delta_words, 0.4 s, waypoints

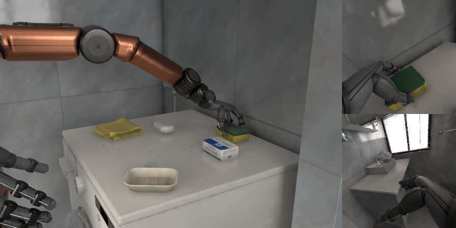R -154 184 332, 79 51 35, 40 2 -92, 81, tips 13 -10 103, 18 89 104, 3 90 105, -11 90 102. L 196 339 962, 28 91 -29, -85 10 -51, 63, tips 13 -2 104, 20 -78 106, 5 -76 105, -9 -34 55. Camera 368, 0 28 96, 100 1 0

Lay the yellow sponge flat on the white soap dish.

R right 0 tipaway 0 L left 11 up 54 near 10 ccw 5 close 4t500498500i500502500m500502500r500500499
